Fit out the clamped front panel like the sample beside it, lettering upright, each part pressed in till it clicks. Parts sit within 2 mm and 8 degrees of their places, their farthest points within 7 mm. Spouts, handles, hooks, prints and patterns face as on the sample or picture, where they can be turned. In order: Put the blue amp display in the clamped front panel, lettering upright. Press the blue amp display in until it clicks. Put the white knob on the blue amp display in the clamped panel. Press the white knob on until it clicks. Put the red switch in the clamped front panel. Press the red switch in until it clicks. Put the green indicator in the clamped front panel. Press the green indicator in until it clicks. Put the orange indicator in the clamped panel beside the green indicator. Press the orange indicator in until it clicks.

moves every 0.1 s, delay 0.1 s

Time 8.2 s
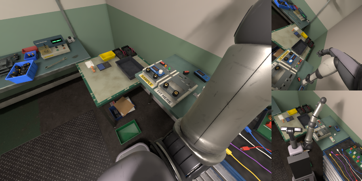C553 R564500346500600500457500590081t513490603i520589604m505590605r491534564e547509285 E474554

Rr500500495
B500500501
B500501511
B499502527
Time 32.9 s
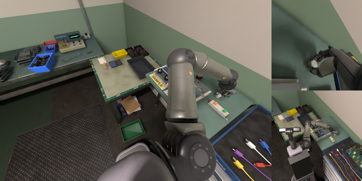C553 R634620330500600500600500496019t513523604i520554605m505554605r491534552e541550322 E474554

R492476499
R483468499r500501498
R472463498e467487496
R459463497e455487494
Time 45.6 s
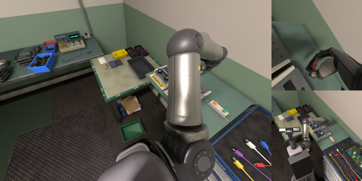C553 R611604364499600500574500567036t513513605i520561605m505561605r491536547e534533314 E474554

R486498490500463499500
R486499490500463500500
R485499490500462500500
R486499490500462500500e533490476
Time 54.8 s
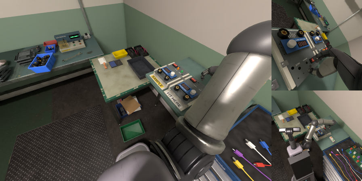C553 R607598338500600501426499567028t512519605i520559605m505560605r491534556e564524297 E474554

R536515428499459500500e538525491
R534523431499461500500e537526490
R529527441499466501500e532526491
R521527456499475501500
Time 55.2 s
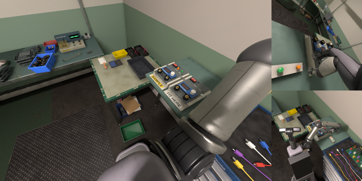C553 R618601316500600501404500528029t512519605i520560605m505560605r491534556e575531295 E474554

R513522471499484500500
R506515485500491500500
hold
hold
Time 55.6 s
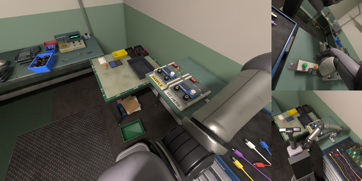C553 R624609304499600501400499506029t512519605i520560605m505560605r491534556e581537293 E474554

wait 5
R498500500
hold
hold
hold
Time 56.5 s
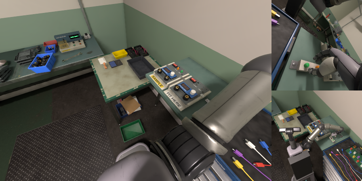C553 R624610303499600501400499504029t512519605i520560605m505560605r491534556e582538293 E474554

R499501499499500499500
R499504498
R499509497
R499513497500500499500
R499515497
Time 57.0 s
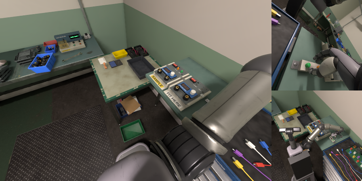C553 R624612303500600500400500504029t512519605i520560605m505560605r491534556e582538293 E474554

R499514498500500499500t500506500i500497501m500495500
R499511499t500507500
Rt500507500i500495500m500494500
R498503500t500506500i500493500m500494500
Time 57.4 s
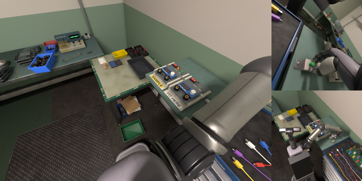C553 R624616302500600500400500504020t513524605i520557606m505556605r491534556e583540293 E474554

Rt500505500i500493500m500494500
Rt500505500i500494500m500494500
Rt500501499i500493499m500494499
Rt501506498i500497499m500498499
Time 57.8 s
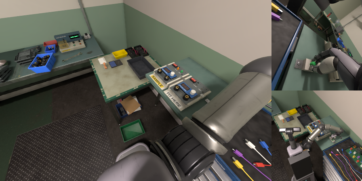C553 R624617302500600500400500504010t512527605i520551606m505550606r491534556e583540293 E474554

Rt501512496i499496498m500497498r500500498
Rt502518494i499494498m499496497
Ri499493497m499494496r500500497
Ri498492497
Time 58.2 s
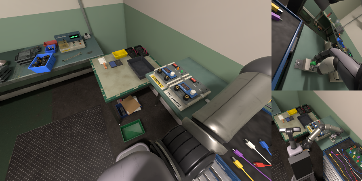C553 R624617302500600500400500504008t513529604i520550606m505549605r491534554e583540293 E474554

Ri498491497m500494498r500500498
R499498499r500500498
R499496500
R499490500r500500498
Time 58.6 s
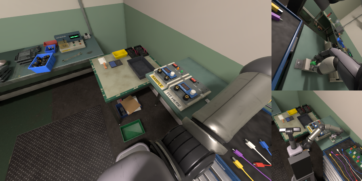C553 R624617302500600500400500504007t513529604i520550606m505549605r491534551e583540293 E474554

R498483501
R496476505r500501498
R492470511
R487468521e486488506
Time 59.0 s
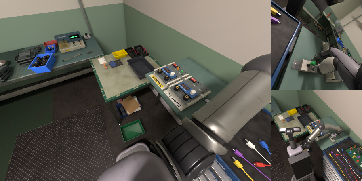C553 R624611303500600500400500504007t513530604i520550606m505549605r491534549e582538293 E474554

R481469533r500501498e483489509
R475474543e481491512
R471480550e482494513
R469486553500500501500e484498515
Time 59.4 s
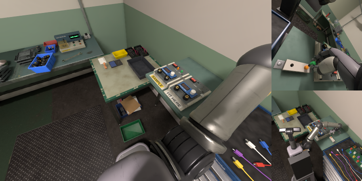C553 R618602314501600500400501504007t513530604i520550606m505549605r491535547e576533295 E474554

R469493554e486503516
R472499550
R476506542
R482508530
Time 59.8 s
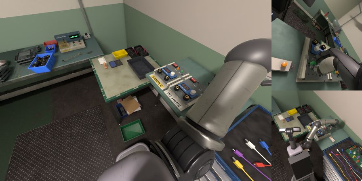C553 R609600331500600500400500504007t513530604i520550606m505549605r491535547e571533300 E474554

R488509519
R493507510
hold
R498502501
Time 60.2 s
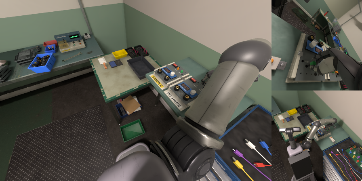C553 R606603337500600500400500504007t513530604i520550606m505549605r491535547e570536303 E474554

hold
hold
hold
R499499499
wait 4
R499500500499500500500
R499502500498500501500t502514495i498490496r500501500
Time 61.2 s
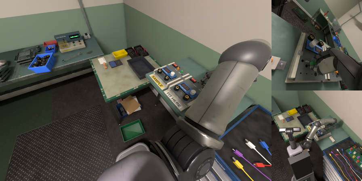C553 R606604337500600500400500504007t513530604i520550606m505549605r491535547e570536303 E474554

R500504500496500502500
R500505500495500503500
R500505499
R500506499497500502500
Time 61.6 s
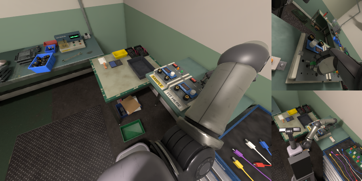C553 R606605338498600496400498504007t513529604i521550605m505548605r491536547e572538303 E474554

R499506499
R499506499
R499506500
R499506500
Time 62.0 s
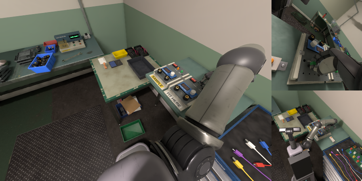C553 R606607337496600494400496504007t513529604i521550605m505548605r491536547e573540304 E474554

R499506499
R499506499
R499506499
R499506499
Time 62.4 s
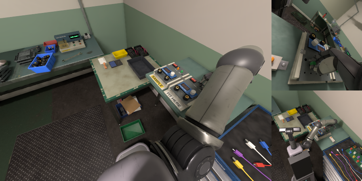C553 R606609337496600494400496504007t513529604i521550605m505548605r491536547e573541304 E474554

R499506499
R499506499
R499504499
R499504499
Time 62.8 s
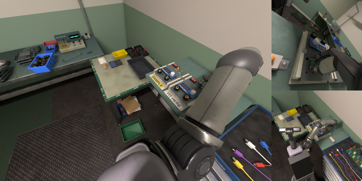C553 R606611337496600494400496504007t513529604i521549605m505548605r491536547e574542304 E474554

R499499500
hold
hold
hold
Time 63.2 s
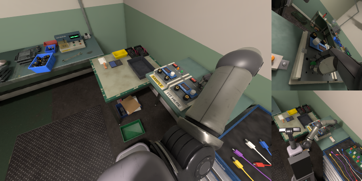C553 R606611338496600494400496504007t512529604i521549605m505548605r491536547e574542305 E474554

R499500499
hold
Rt502510497i498493498m500497499
R499499499t500503499i499498499m500499499
R499498499t500499500i500501500m500501500
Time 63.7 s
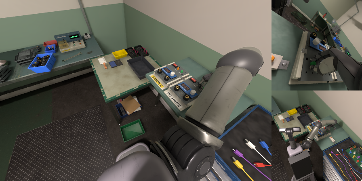C553 R606611338496600494400496504008t513529604i520550606m505548605r491536547e574542304 E474554

R499497499t500498500i500502500m500502500
R499495499t500497500i500503500m500504500
R499493499t500496500i500504500m500504500
R499492499m500504500
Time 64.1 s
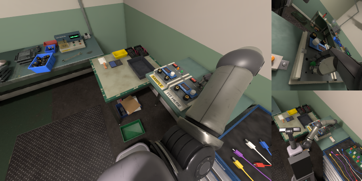C553 R606610337496600494400496504015t512525605i521553605m505552605r491536547e574541304 E474554

R499492500r500499504
R499493500
R499493499501500499500i499500500r500499504
R499494499502500499500t500506500i499494500m500495500r500498506
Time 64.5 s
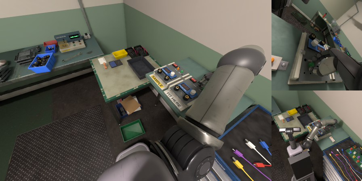C553 R606608337496600494400497504019t512523605i520555606m505555605r491535551e573541304 E474554

R498497498504500497500
R498499498506500497500i500494500m500495500
R498502498505500497500t500505500i500494500m500495500
R498504498t500505500i500494500m500495500
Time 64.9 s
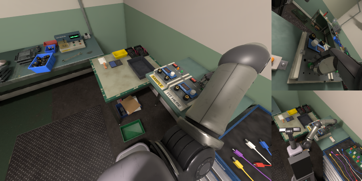C553 R606607337499600498400499504008t512529605i520549606m505549605r491533556e572538303 E474554

R499505499t500505500i500493499m500495500
R499506499t500505500m500495500
R500507499t501503499i500498499m500499499
R500509499t501507497i499497498m500497497r500501498
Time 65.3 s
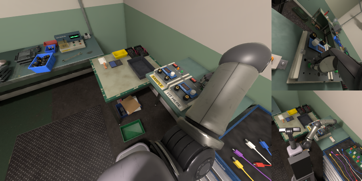C553 R606608337500600500400500504000t512532605i520543605m505546606r491533556e572537303 E474554

R500511499i499497499r500500497
R500512499m500496498
R500514499r500500498
R501516499r500501498
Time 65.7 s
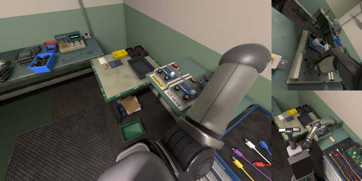C553 R606609338500600501400500504000t512533604i520542605m505547605r491533553e573538304 E474554

R501518499
R501520499
R501502503500500500500
hold
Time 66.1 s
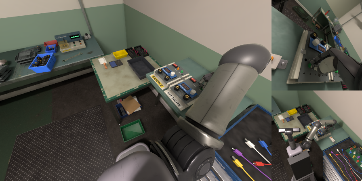C553 R606609339501600502400501504000t511532604i520541605m505546604r491535551e573538304 E474554

hold
R500502502t501508498r500501498
Rt501508497i498496498m500495498
Rt501509497i498495498m500494498r500500498
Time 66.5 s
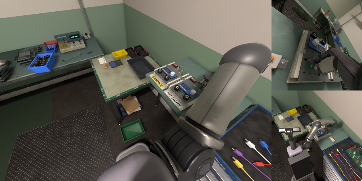C553 R606608338501600501400500504000t512534604i520543606m505547605r491535550e572537303 E474554

Rt502510496m500493497r500500498
R500500501t501506497i499497498m500496497r500500499
R500496500t501497500i501506500m500503499r500499503
R503491494t500487501i501513501m500510500r500498506
R508486485t500483502i499515500m500513501
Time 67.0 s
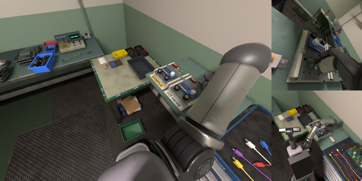C553 R606608338500600501400500504000t513534603i521546605m506548604r491534550e572537302 E474554

R514487471i499511500r500500504
R521494458t500494500e509495489
R525504452
R526513452
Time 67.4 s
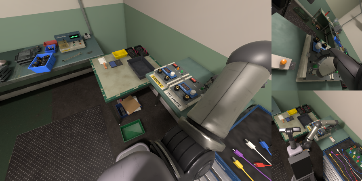C553 R612605327501600502400500504028t513519604i520560606m506560605r491534555e574534299 E474554

R521517460
R514517471
R507513482
hold
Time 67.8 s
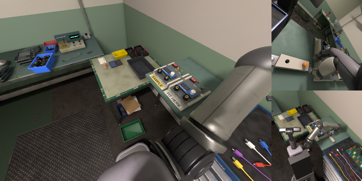C553 R617610316500600502400500504028t513519604i520560606m506560605r491534555e577535296 E474554

hold
hold
R499500500
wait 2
R499500500
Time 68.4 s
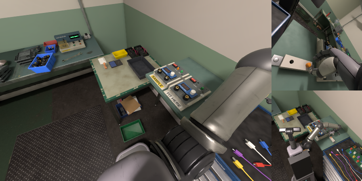C553 R618612315500600501400500504028t513519604i520560606m506560605r491534555e578536296 E474554

R499503499499500500500
R499507498
R499511498
R499514498499500500500t500504500i500495500m500495500
R499512499t500505500i500494500
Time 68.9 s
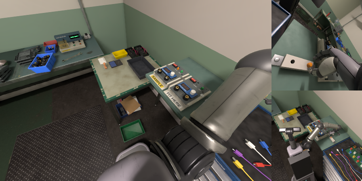C553 R618614315500600501400500504028t513519604i520560606m506560605r491534555e579537296 E474554

R499508499t500505500i500494500m500494500
Rt500504500i500494500m500494500
Rt500504500i500494500m500494500
Rt500504500i500494500m500494500
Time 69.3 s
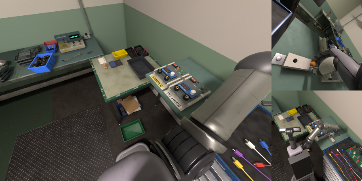C553 R618617314500600500400500504016t513525604i520553606m506553606r491534555e580539296 E474554

Rt500504500i500493500m500494500
Rt500501499i499498499m500498499
Rt500507498i499497498m499497498r500500499
Rt501513496i498495497m499495497r500500497
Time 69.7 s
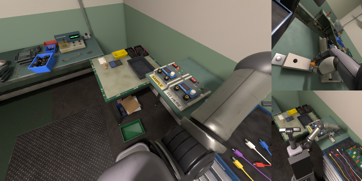C553 R618617314500600500400500504010t513525605i521548606m506548606r491534555e580539296 E474554

Rt501516495i499493497m499494497
Rt501514495m500494497
Rm500493497r500500498
R499498500i498493498r500500498
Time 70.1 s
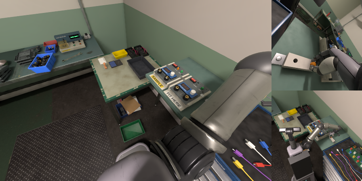C553 R618617314500600500400500504008t513528604i520548605m505548605r492534553e580539296 E474554

R499496500r500500498
R499491500
R499483500i498492497r500500498
R497475502500499500500e493492502
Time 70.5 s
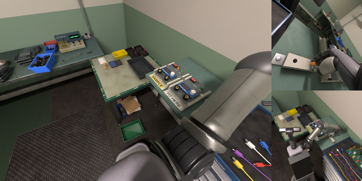C553 R618616314500600500400500504008t513528604i520548606m505548605r492534550e580538296 E474554

R495469506500498500500
R490467514500496500500r500501498
R485468524500494500500
R479473535500492500500
